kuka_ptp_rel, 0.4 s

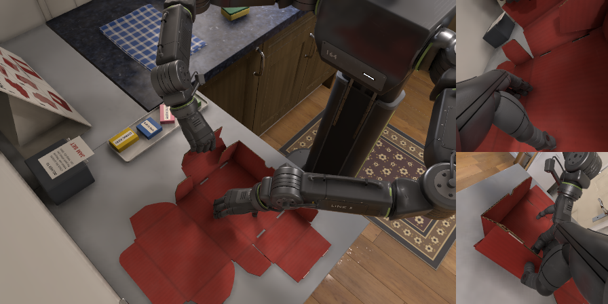R joints 93 44 -99 88 118 -60 -51, 534 -138 89, 0 -7 -100, 6 100 -7, 0, tips 14 28 91, 17 40 90, 5 39 52, -9 36 47, -18 35 43. L joints 75 30 -88 86 79 -45 -2, 569 22 14, 1 -2 -100, -53 85 -2, 77, tips 13 4 104, 17 -85 105, 3 -85 106, -10 -86 102, -24 -85 87. Torso joints 748. Base. Camera 886 275 841, -42 -39 -82, -70 71 2

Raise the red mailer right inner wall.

R: PTP_REL {A1 2.48, A2 -3.00, A3 -2.10, A4 -0.26, A5 -0.40, A6 0.00, A7 3.25}
R: SET_thumb({thumb_x -2.2, thumb_y -11.3, thumb_z 5.5})
R: SET_index({index_x -0.7, index_y 6.7, index_z 4.5})
L: PTP_REL {A1 0.11, A2 -0.05, A3 -0.18, A4 0.03, A5 -0.03, A6 0.08, A7 0.15}
L: GRIP(76.5)
